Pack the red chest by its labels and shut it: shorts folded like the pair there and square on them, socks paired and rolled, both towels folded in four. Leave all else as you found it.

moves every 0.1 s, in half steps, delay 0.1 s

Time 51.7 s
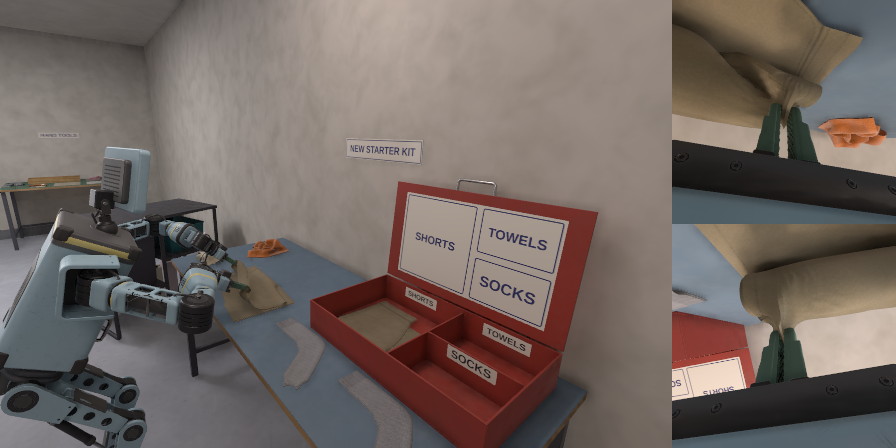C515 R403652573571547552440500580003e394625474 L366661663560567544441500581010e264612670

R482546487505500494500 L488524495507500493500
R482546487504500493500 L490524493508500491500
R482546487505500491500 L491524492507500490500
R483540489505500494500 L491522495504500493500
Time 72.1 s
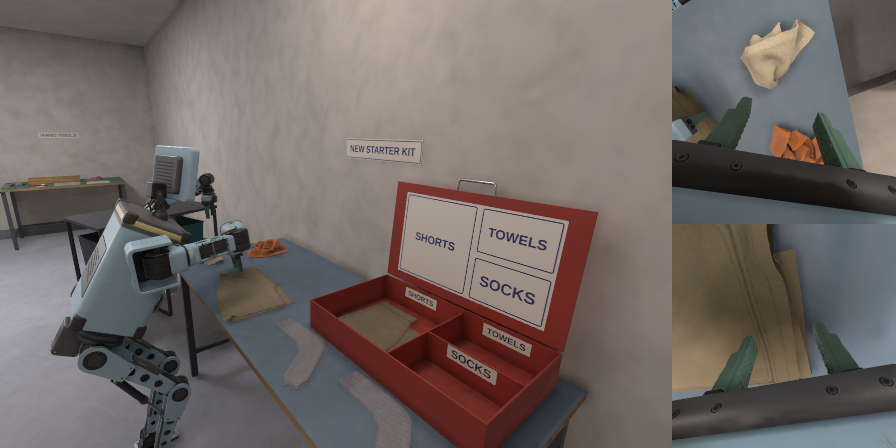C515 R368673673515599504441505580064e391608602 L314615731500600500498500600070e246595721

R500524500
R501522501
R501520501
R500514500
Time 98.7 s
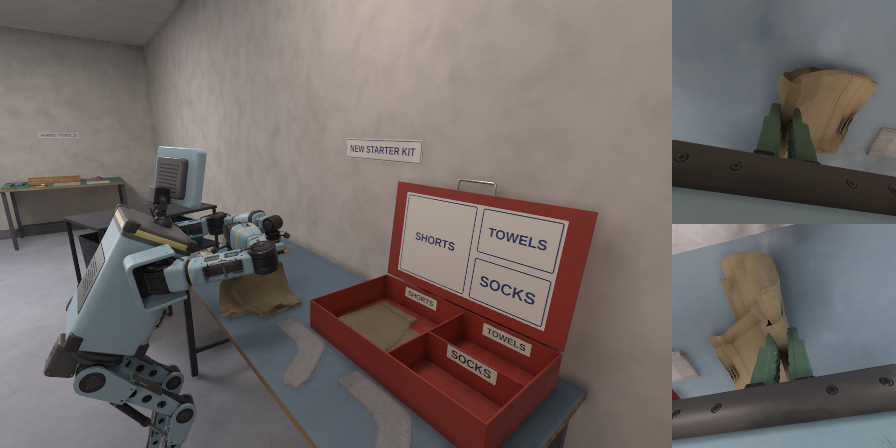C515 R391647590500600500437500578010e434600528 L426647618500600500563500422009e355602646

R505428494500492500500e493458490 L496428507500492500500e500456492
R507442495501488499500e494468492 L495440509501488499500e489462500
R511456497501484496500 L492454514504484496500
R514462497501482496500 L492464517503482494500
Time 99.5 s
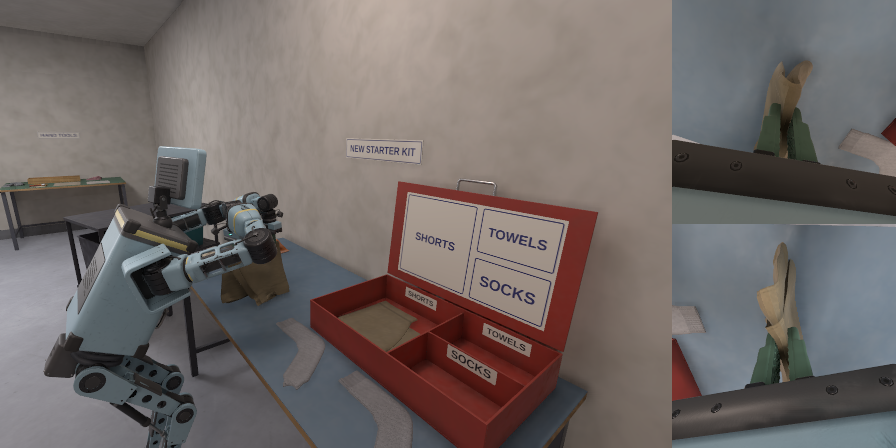C515 R395625589505600503423502563010e433588524 L424625624505600503577499436009e351589648

R513462501503480494500e491470489 L487462518500480494500
R514462502503480494500e494480492 L487462518501480493500
R514462502503480494500e491474489 L487462518503480494500
R514462502501480493500e488466486 L488462516503480494500
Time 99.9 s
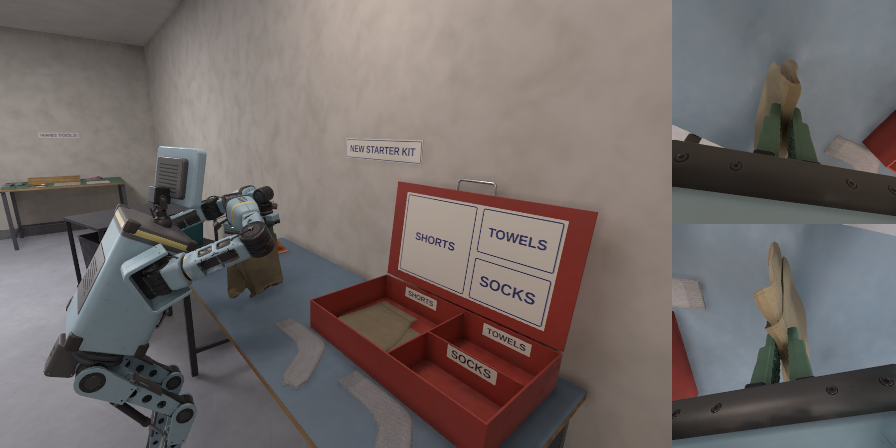C515 R398616589509599506413504550010e431582521 L421616628509599506587495450009e348585651

R514462502501480493500e488470489 L487464518503480494500
R516464506501480493500 L485466522501480493500
R519470512502480491500 L487468526501480490500
R519470518501478490500 L488470527501478490500
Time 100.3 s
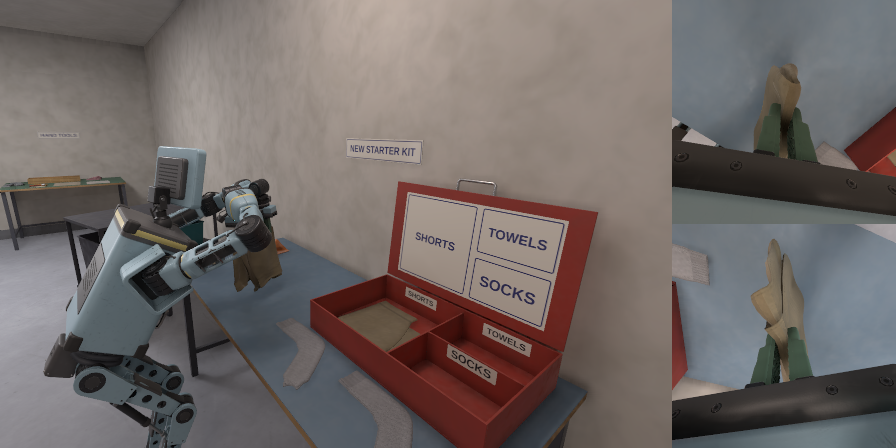C515 R402608590513599509407509536010e429576520 L418608632513599509593491464009e344580654

R519468518501478490500 L487470526502478491500
R520468516504478490500 L485468525502478491500
R520470516502478489500 L485468525501478490500e474478517
R522470518501478490500 L485470525501478490500
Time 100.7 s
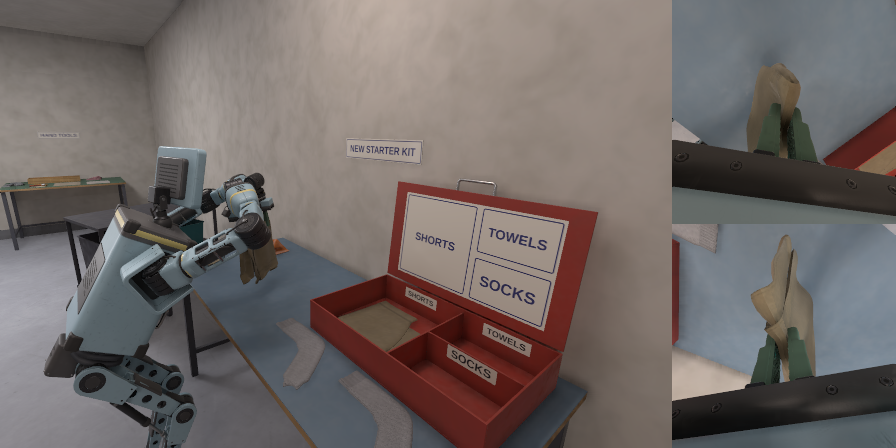C515 R407601593518597513403516520010e428574521 L415601638518597513597484480009e339577658

R519470520500478489500 L484470523501478490500
R521470522501478487500 L485470522500478489500
R521468522501478487500 L485470522500478489500
R521468519500478489500 L485470522500478489500
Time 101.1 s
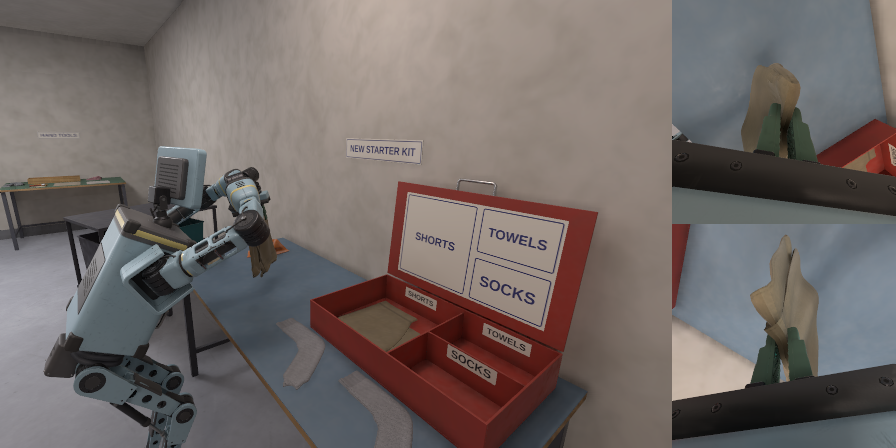C515 R411595598524596517403524503010e426572524 L411595643524596517597476497009e334573662

R521470519500478489500 L485470519501478490500
R524470522501478487500 L487468518501478487500
R522468523501480487500e490486507 L488470516499480486500
R521468522499480486500e488482510 L488470513499480486500
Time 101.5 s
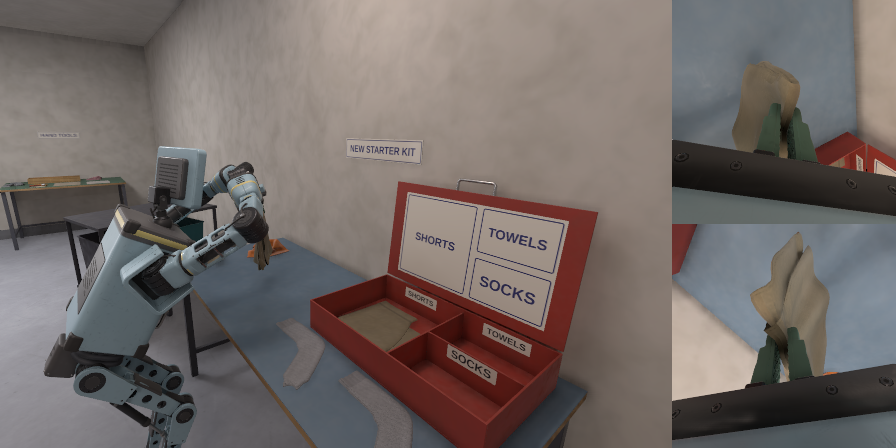C515 R416588602529593521406532487010e425571526 L408588647530593521594467513009e329570664

R521470522499480486500e489486509 L488470513498480487500
R524470522499478486500 L488470513498480487500
R524470522499478486500 L489470515499480486500
R522472523498480485500 L491470510498480485500
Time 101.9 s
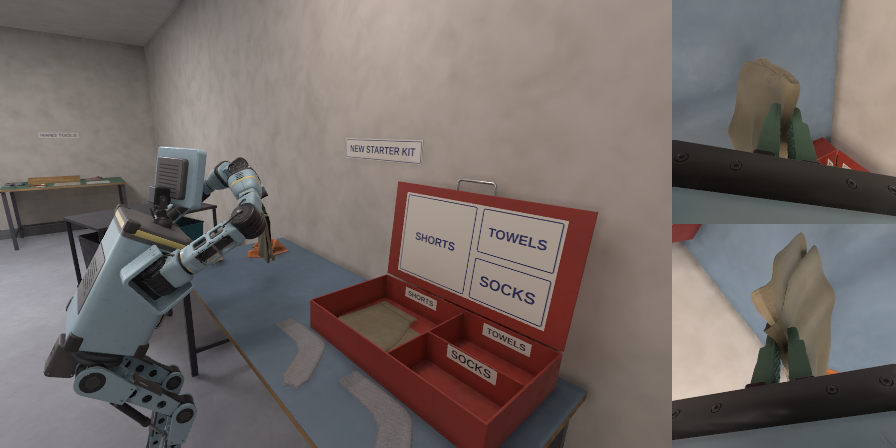C515 R421582607535590526413542472010e422568528 L406582650535590526587458527009e325568666

R522474523497482486500 L490476507497480486500
R524476525497480486500 L492476506495480487500
R524478525497480486500 L492476506497480486500e485486502
R524478522497480486500 L492478506497480486500e482486502
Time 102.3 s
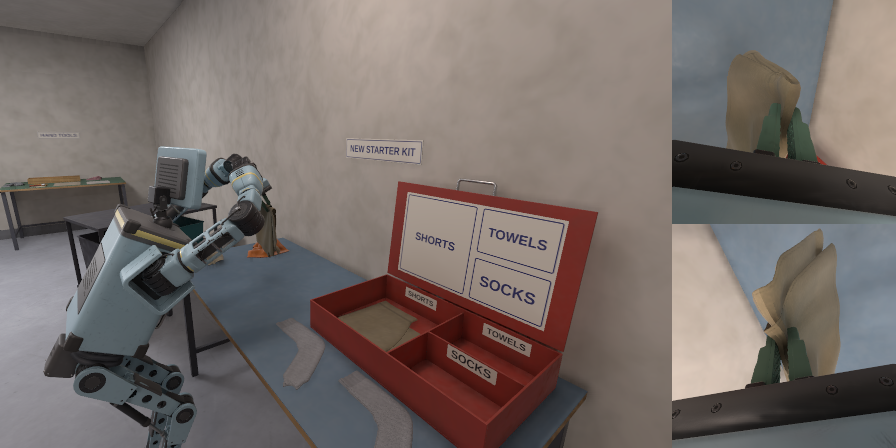C515 R425577612540587529422549460010e420566532 L404577652540587529578451539009e322566667

R521478522497482486500 L492480506495482487500
R512486514498490490500 L494486503497490492500
hold
hold
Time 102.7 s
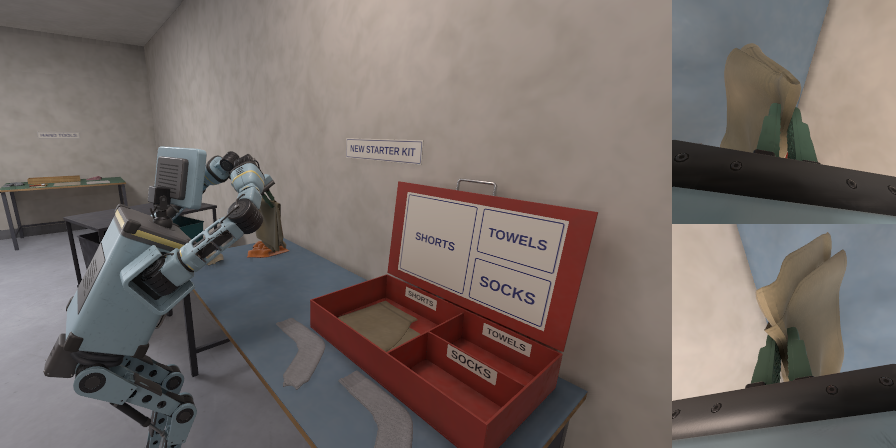C515 R430573616544584532433554450009e419565534 L402573653544584532568445550009e319564668

hold
hold
hold
hold
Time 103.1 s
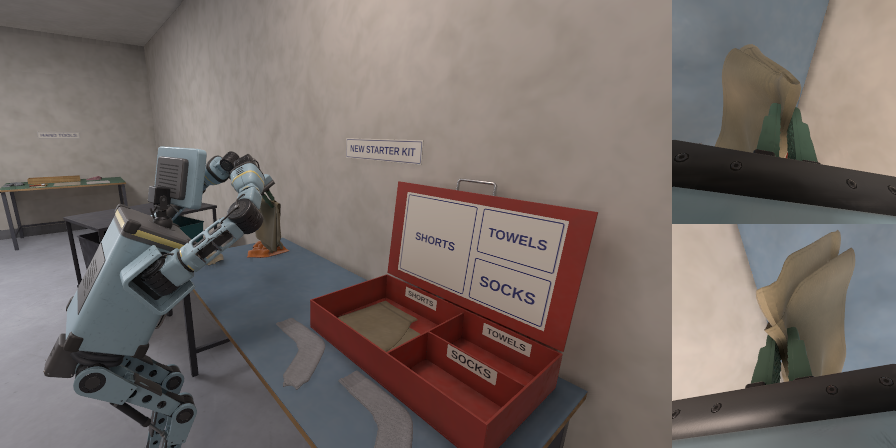C515 R430573616544584532432555450009e419565534 L403573653544584532568446549009e319564668

hold
hold
hold
hold
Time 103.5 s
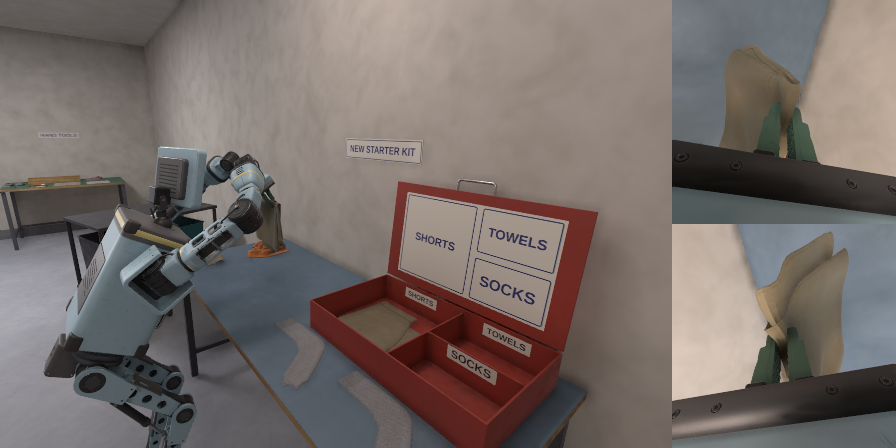C515 R430573616544584532432555450009e419565534 L403573653544584532568446549009e319564668

hold
hold
hold
hold
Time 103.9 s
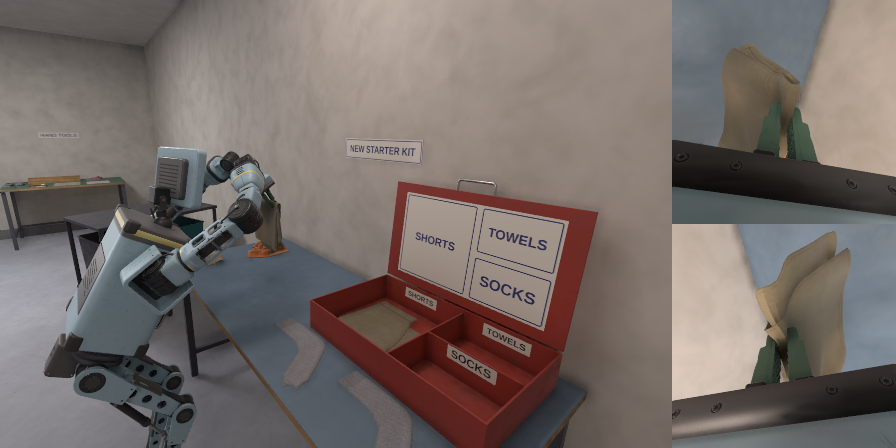C515 R430573616544584532432554450009e419565534 L403573653544584532568446549009e319564668

hold
hold
hold
hold
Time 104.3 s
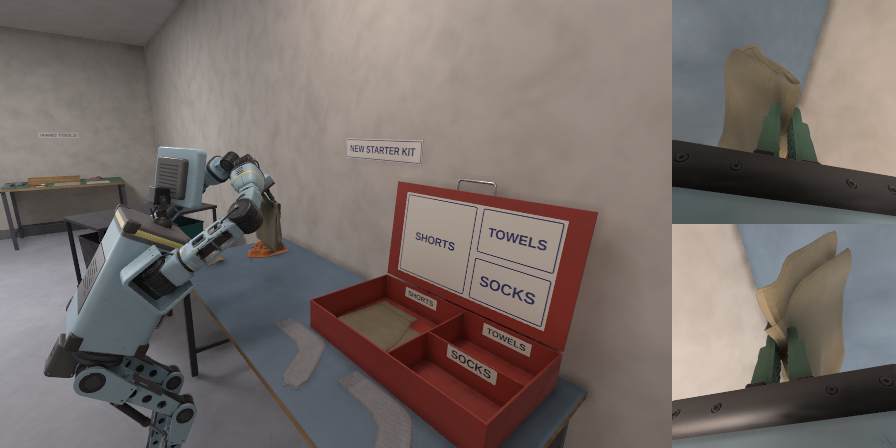C515 R430573616544584532432554450009e419565534 L403573653544584532568446549009e319564668

hold
hold
hold
hold
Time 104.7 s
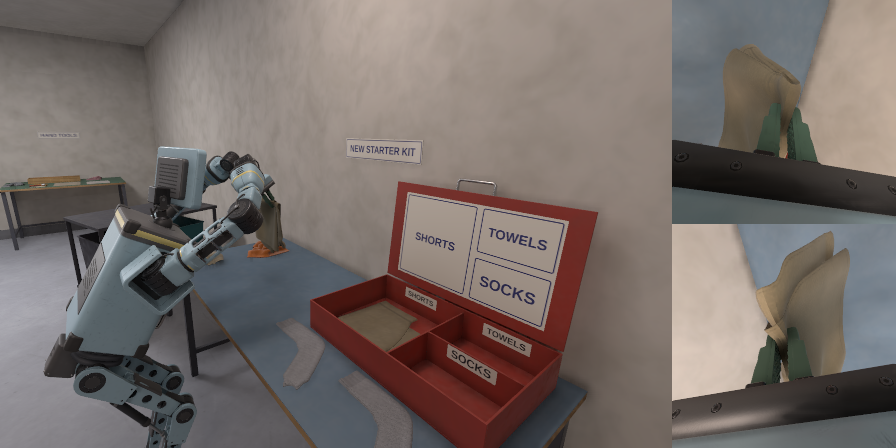C515 R430573616544584532432554450009e419565534 L403573653544584532568446549009e319564668

hold
hold
hold
hold
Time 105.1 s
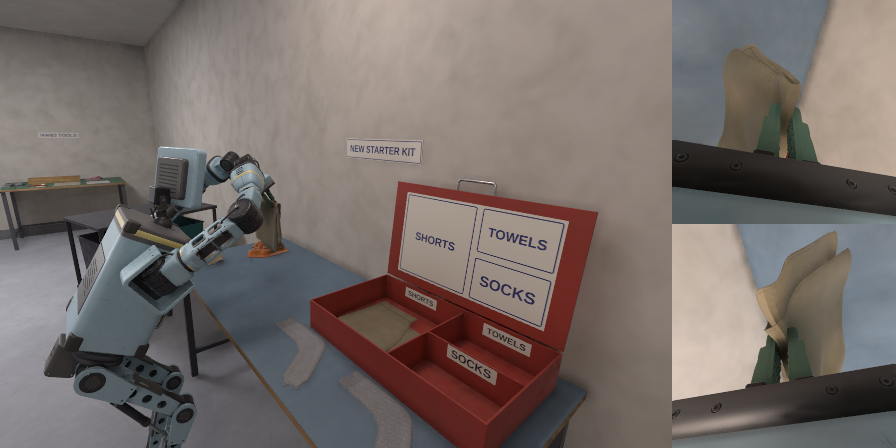C515 R430573616544584532432554450009e419565534 L403573653544584532568446549009e319564668

hold
B500499500
B501497500
B502494500
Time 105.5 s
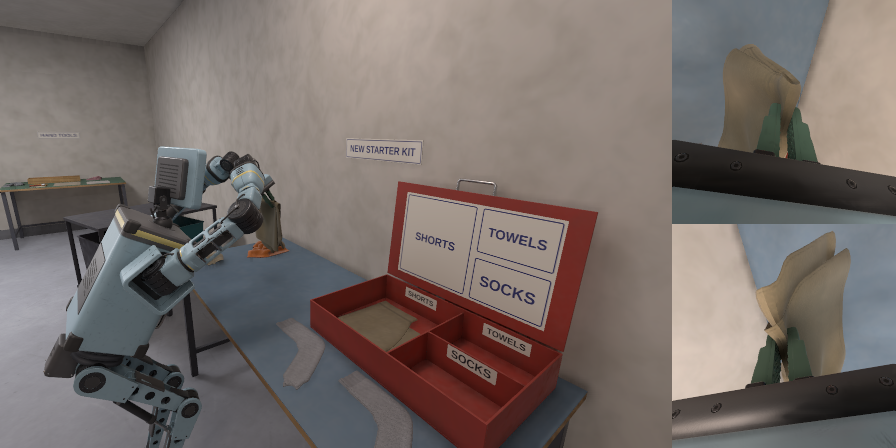C515 R430573616544584532432555450009e419565534 L403573653544584532568446549009e319564668

B502492500
B503490500
B503487500
B504485500
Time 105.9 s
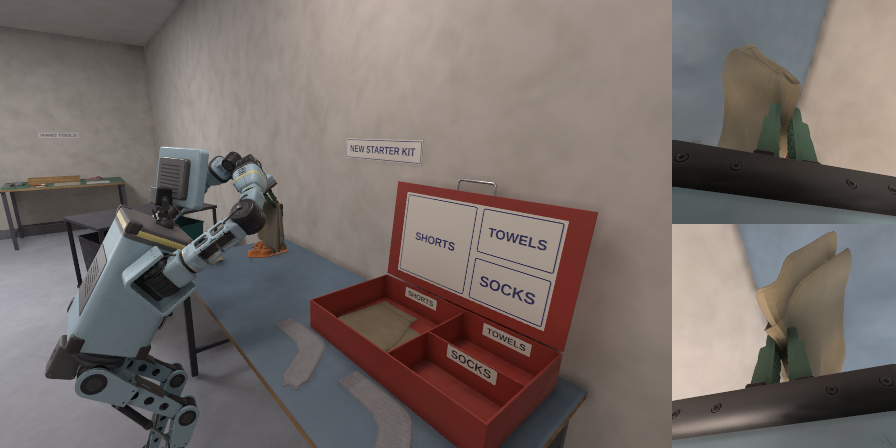C515 R433573614544584532432555450009e421565532 L406573650544584532568446549009e322564666

B504483500
B505481500
B505478500
B506477500
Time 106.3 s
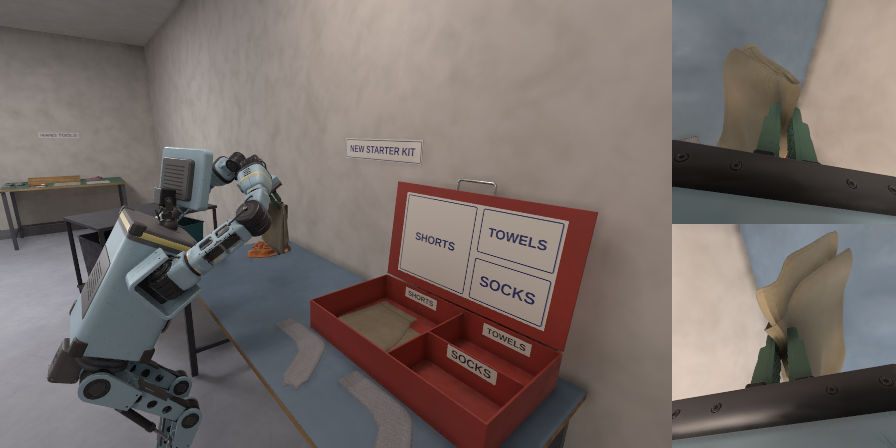C515 R439573608544584532432555450009e427565527 L412573645544584532568446549009e328564661

B507475499
B507473499
B507471500
B508470500
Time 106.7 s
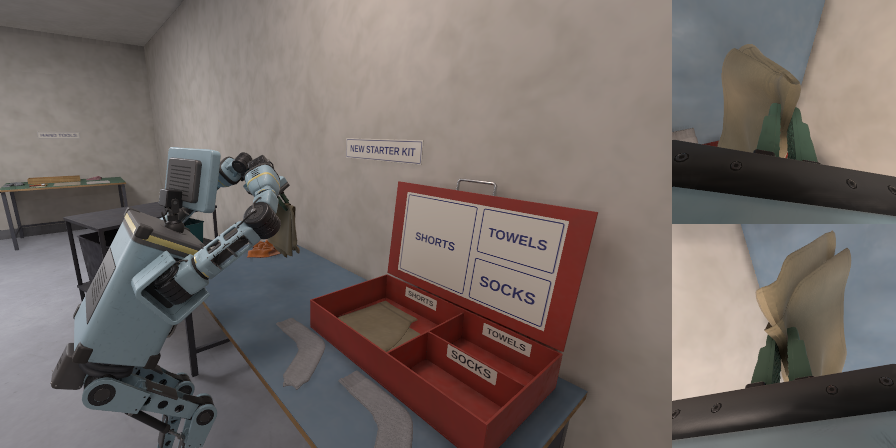C515 R449573601544584532432554451009e436565519 L422573638544584532568446549009e337564653

B508469500
B508467500
B509466500
B509465500
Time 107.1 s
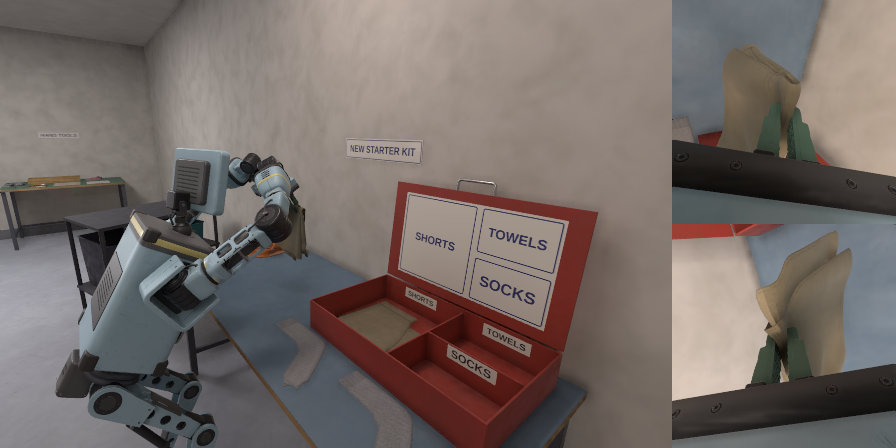C515 R460573591544584532432554450009e447565510 L433573628544584532568446549009e348564644

B509463500
B510462500
B510462499
B510462499
